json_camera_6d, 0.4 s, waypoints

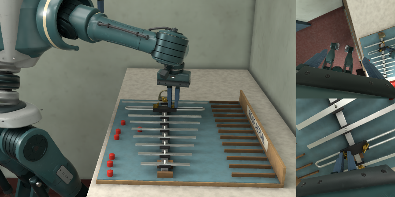R 89 19 1418, -1 94 35, -97 -8 21, 12. L -226 -315 1519, 0 94 34, 82 20 -54, 110. Base. Camera 564, 0 -94 -34
{"right": {"position": [0.089, 0.019, 1.418], "rotation": [-0.227, 0.338, -0.913, -0.974, -0.085, 0.211], "gripper": 0.012}, "left": {"position": [-0.226, -0.315, 1.519], "rotation": [0.574, -0.280, 0.770, 0.819, 0.199, -0.538], "gripper": 0.110}, "base": [0.000, 0.000, 0.000]}

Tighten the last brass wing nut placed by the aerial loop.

{"right": {"position": [0.089, 0.019, 1.418], "rotation": [-0.717, 0.241, -0.653, -0.697, -0.253, 0.671], "gripper": 0.000}, "left": {"position": [-0.226, -0.315, 1.519], "rotation": [0.574, -0.280, 0.770, 0.819, 0.199, -0.538], "gripper": 0.110}, "base": [0.000, 0.000, 0.000]}
